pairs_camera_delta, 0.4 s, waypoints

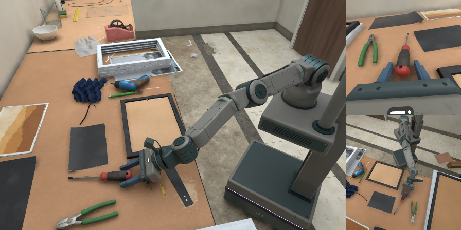R -162 203 814, -89 42 19, -15 -65 74, 55. Camera 703, 0 -75 -66

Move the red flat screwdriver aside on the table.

position x=-1 y=-12 z=-3 rotation rx=-0.2 ry=+0.2 rz=-0.3 grip=-30
